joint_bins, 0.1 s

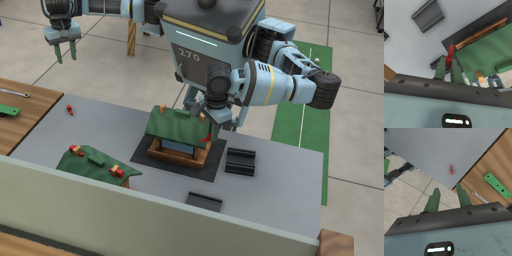R joints 114 60 -64 104 -83 115 -19, 464 -346 242, 0 1 -100, 91 -42 0, 40. L joints 128 51 -91 109 -79 97 31, 467 249 188, 0 2 -100, -47 -88 -2, 13. Torso joints 429. Base. Camera 1330 632 1022, -67 -35 -65, -51 86 6

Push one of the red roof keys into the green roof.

128 128 128 128 128 128 128 92 130 132 133 139 133 130 108 1 128 128 128 128
